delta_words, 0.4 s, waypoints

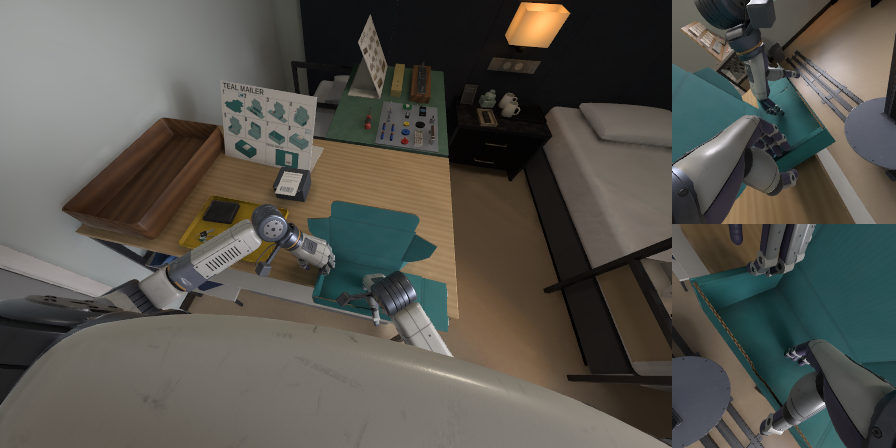R 103 687 169, 7 94 -32, -11 33 94, 96, tips 15 -11 123, 21 106 124, 4 109 124, -13 107 122, -28 104 102. L -62 636 255, -4 100 3, -98 -4 21, 28, tips 15 -23 124, 21 -67 124, 4 -66 123, -13 -70 122, -27 -72 109. Base. Head 11 57. Camera 1603, 0 84 54, 100 0 0

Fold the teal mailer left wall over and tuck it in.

R left 1 down 15 near 3 tipnear 4 ccw 1t500499500i500500500m503511499r500500500l500500501 L left 9 down 21 away 5 tipleft 2 open 7t500500500i500494503m499492505r500500500l500500500 B500500500
